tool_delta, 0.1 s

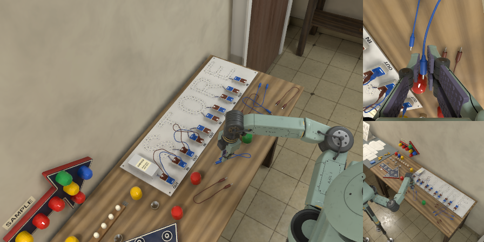R 87 1187 750, -11 99 6, 51 11 -85, 11. Base. Camera 2102, -7 78 62, 100 8 0

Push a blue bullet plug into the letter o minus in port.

R497493451513496470499 B500500500
